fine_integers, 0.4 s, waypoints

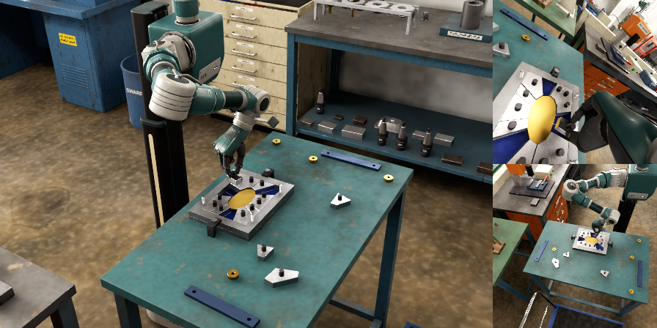R 331 -235 88, 1 1 -100, -37 -93 -1, 2, tips 16 34 124, 17 57 126, 7 45 63, -10 43 56, -22 42 51. Base. Camera 1051 -1425 993, -42 74 -53, 88 48 -3
33130,-23535,8823,-30715,5888,-52,186,1585,3427,12377,1651,5734,12583,680,4491,6301,-1041,4276,5595,-2213,4152,5067,0,0,0

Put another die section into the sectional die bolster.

32844,-23649,7287,-30729,5979,43,0,1702,4317,12095,1781,4809,12262,677,4437,6350,-968,4217,5646,-2090,4117,5193,-35,-41,1
